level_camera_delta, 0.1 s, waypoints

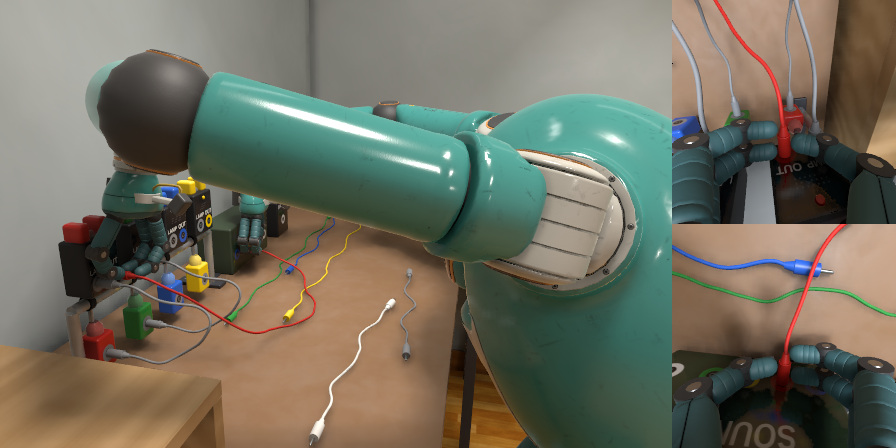R -175 380 1063, -5 100 1, -8 1 -100, 11, tips 0 -15 129, 12 13 130, -12 14 130. L -285 276 664, -16 98 -15, -34 -19 -92, 12, tips 0 15 129, 12 -14 130, -12 -14 130. Base. Camera 414, 0 29 96, 100 0 0

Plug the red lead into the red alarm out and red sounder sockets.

R505485500500500501510t500495500i500505500m500505500 L510480500501499500510t500506501i500496501m500496501 B500500500
